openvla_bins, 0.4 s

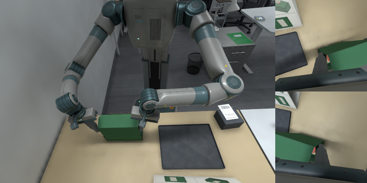R -226 213 772, 29 64 71, -95 25 16, 0. L 20 200 752, -11 66 75, -99 -17 0, 0. Base. Camera 883, -9 -66 -74

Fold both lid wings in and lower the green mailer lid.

130 110 158 101 128 129 0 130 110 158 100 129 130 0 128 128 128
